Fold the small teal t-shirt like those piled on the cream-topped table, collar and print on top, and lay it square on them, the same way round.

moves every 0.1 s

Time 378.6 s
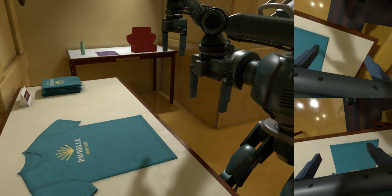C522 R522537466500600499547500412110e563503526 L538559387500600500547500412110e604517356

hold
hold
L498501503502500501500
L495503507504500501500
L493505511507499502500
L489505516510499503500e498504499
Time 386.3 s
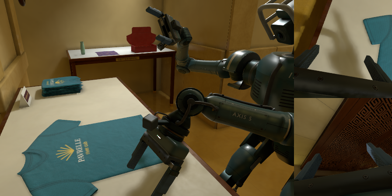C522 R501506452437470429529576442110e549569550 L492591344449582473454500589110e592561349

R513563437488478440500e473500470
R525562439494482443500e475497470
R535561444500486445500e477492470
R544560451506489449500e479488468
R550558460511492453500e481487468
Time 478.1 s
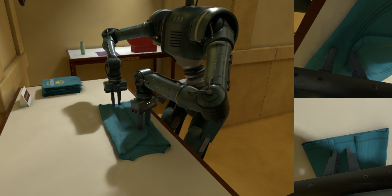C522 R455612506500600500592500538019e441532576 L492612448500600500435500424034e544561394

hold
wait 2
R500499500500499500521 L500498500500499500507
R500498500500498500500 L500497500
R499495500500497500500 L500495500500499500500
R499493500500496500500 L500493500500498500500
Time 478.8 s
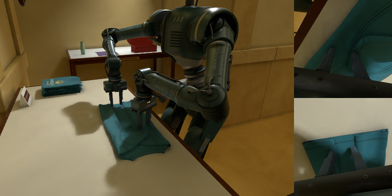C522 R454611506500600500591500541040e440532576 L492611448500600500436500423041e544561393

R498492500500495500500 L500491501500497500500
R498491500500493500500 L500490502500497500500
R498491499500492500500 L500490502500496500500
R497491499500491500500 L500490503500495500500
R495492499500488500500 L500491506500492500500
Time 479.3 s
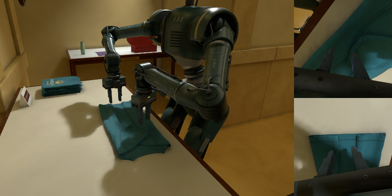C522 R453606506500600500585500553040e440529576 L492606449500600500442500419041e542560394

R494494500500485500500 L498492510500489500500
R493495500500483500500 L496492517500487500500e484505510
R492495499500483500500 L495492522500487500500e478502511
R491495499500483499500 L494493527500487500500e472497512
R491496500500483499500 L492494530500487500500e467494513
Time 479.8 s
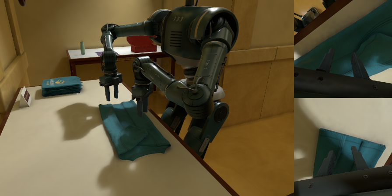C522 R449603505500600500565500576040e440526577 L490602459499600500462500407041e532561399

R490497500500483500500 L491495533500487499500e464491515
R491497500500484500500 L492495534500487499500e464490518
R492497499500484500500 L492496534500487500500e466489519
R492498499500483500500 L492497533501487500500e469488520
R493499499500483500500 L491498531501487500500e475494522
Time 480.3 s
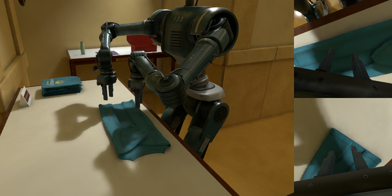C522 R444601505500600500537500593040e440523577 L485599477500600500486500401041e513556409

R494500499500484500500 L492499528500488500500e481502524
R496500499500484500500 L493500527500489500500e482500523
R496500499500485500500 L493500527501489500500e482495521
R496501499500485500500 L492501527501489500500e484497522
R496502499500485500500 L493502526500489500500
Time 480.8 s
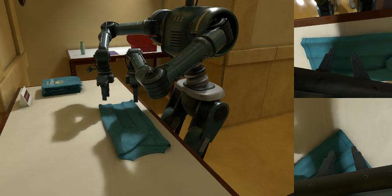C522 R442601504500600500508500600040e439523576 L480599492500600500508500400041e503555422

R496502499500485500500 L493503525500489500500
R497502499500485500500 L493503525500489500500
R497503499500486500500 L493504524500490501500
R497504499500486500500 L494505523501490501500
R498504499500485500500e499497496 L494505520501489500500
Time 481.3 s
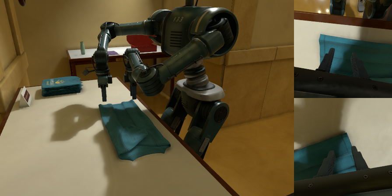C522 R440603504500600500480500598040e439523575 L477601506500600500528500404041e498558435

R499504500500485500500 L494505517500489500500
R499504500500488500500 L495506513500492500500
R500505500500492500500 L496508511500494500500
R500507499500494500500 L497509508
R500508500500496500500 L498509506500498500500
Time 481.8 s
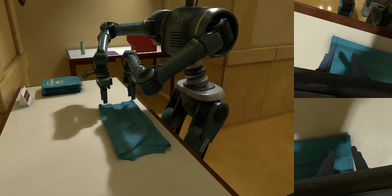C522 R440606504500600500460500592040e439523574 L474605513500600500542500409041e498560443

R500507500500497500500 L499508504
R500505500500498500500 L499507503501499500500
R500504500500499500500 L499505502501499501500
R500503500500499500500 L499503501500499500500
L500501500
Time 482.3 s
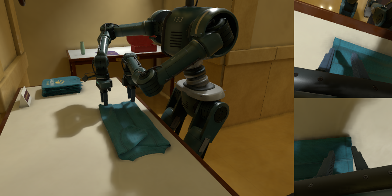C522 R440608504500600500457500590040e439525573 L473609514500600500544500410041e498561444

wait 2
L500500500
hold
R500501500 L500501500
R500503500 L500503500
R500506500 L500506500
